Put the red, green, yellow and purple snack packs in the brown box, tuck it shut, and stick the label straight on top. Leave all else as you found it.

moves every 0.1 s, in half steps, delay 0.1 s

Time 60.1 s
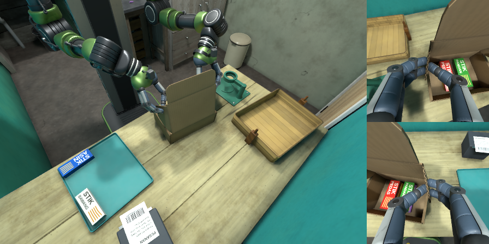C555 R486617344547569444426496433000t500492644i512506646m488508645e381594415 L533617373528569433407504464000t500506644i512492645m488491645e474593475

R508510523501538473500 L476512503476462515500
R506516523494536472500 L476516507472464510500
R498524529486526472500 L475526516470474502500
R489536533479510475500m500490496 L477538526470488493500
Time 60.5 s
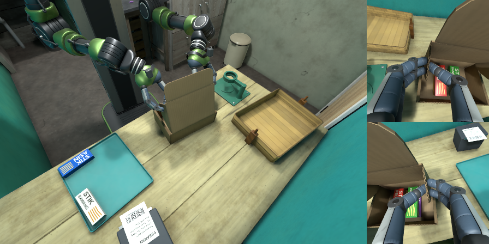C555 R487619347544562435414508450000t500492644i512506646m488508645e376594420 L530619373538562431416491446000t500507644i512492645m488491645e466594483

R480546533474494481500 L480548533474504486500
R476552528473482490500 L486554535479516480500
R474552523475476496500 L492554532484524478500
R476548515477474501500 L495550527490528481500
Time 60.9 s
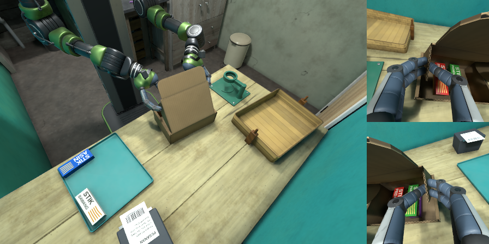C555 R484625352551548429416510447000t500492644i512506646m488508645e367593425 L527625378541548422415490449000t500507644i512492644m488491645e459593491

R484538509483476502500 L499538520494524486500
hold
R495510502 L499512506498508495500
Li500506498m500510495
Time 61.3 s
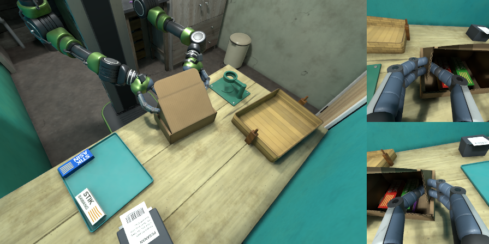C555 R482630354559542431423504437000t500491644i512506646m488507645e364593427 L526631381535542416409495460000t500507644i512492644m488491645e458593490

L499504502
hold
Rt500511495i500493497m500494497
R495502502t500504498i500497499m500498499
R494500503t500499500i500501500m500501500
R493500505t500498500i500502500m500502500
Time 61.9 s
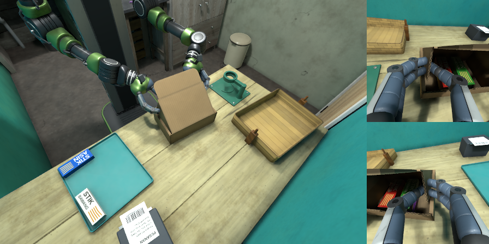C555 R482631354559542431423504436000t500491645i512506646m488507645e364593428 L526631381534542416408496460000t500507644i512492644m488492645e458593490

R494496508t500497500i500504500m500504500
R486492518t500497499i500505500m500505500
R479484527t500487500i500514501m500513501
R468476542497502501500t500485500i500516500m500515501
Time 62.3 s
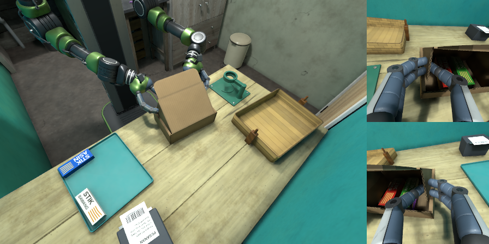C555 R481631355559542432423504436006t500487645i512510646m488510645e363593428 L526631381534542416408496460000t500507644i512492644m488492645e458593490

R460470549495502504500t500489501i500513501
R454468544485498515500m500507501
R451466533478494524500
R453466520470490531500
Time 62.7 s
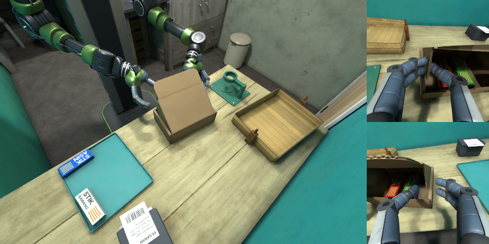C555 R475626362558542430423500436034t500473645i512524647m488524646e355591432 L526631381534542416408496460000t500507644i512492644m488492645e458593490

R458464514468488535500m500501500
R465460511467488537500
R472456510467490537500
R480452508467490537500
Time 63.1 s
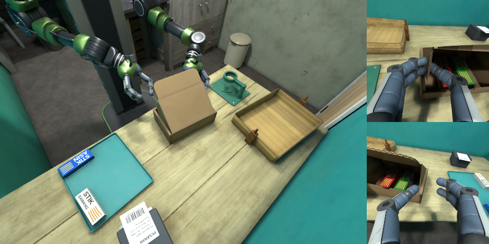C555 R468621364555540427429475434035t500473646i512525647m488525647e349589434 L526631381534542416408496460000t500507644i512492644m488492645e458593490

R485448508467490537500
R491444509467490537500
R495442509467490537500
R502442508467490537500
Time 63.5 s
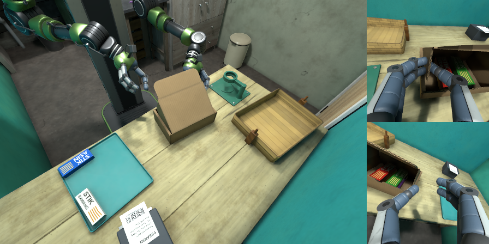C555 R465612366552536423441449437035t500473646i512525647m488526647e347589433 L526631381534542416408496460000t500507644i512492644m488492645e458593490

R510444507467490537500 Li500506498m500511494
R520448506468490535500
R527452505468488535500
R538456505467488537500
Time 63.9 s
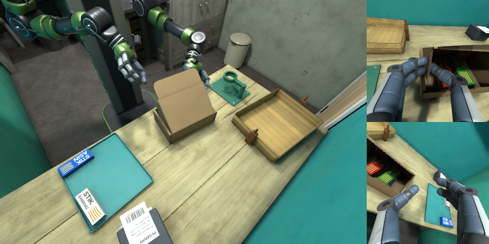C555 R466603367550531419458427446035t500473646i512525647m488526647e351590428 L526631381534542416408496460000t500507644i512492644m488492645e458593490

R550460504467490537500
R562464503467490537500
R569468503467490537500
R573472503467488537500
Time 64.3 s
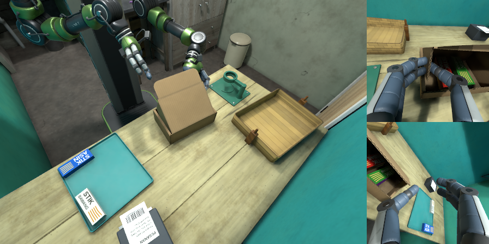C555 R474596367549526417478411459035t500473646i512525647m488526647e362593423 L526631381534542416408496460000t500507644i512492644m488492645e458593490

R576478507468488535500
R579494517471490532500
R576512527473492529500
R560528528482494522500
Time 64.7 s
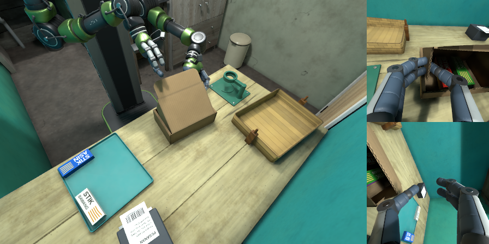C555 R486593368550520416498403476035t500473646i512525647m488526647e377594420 L526631381534542416408496460000t500507644i512492644m488492645e458593490

R536532522488496514500
R517524511
hold
R501506503
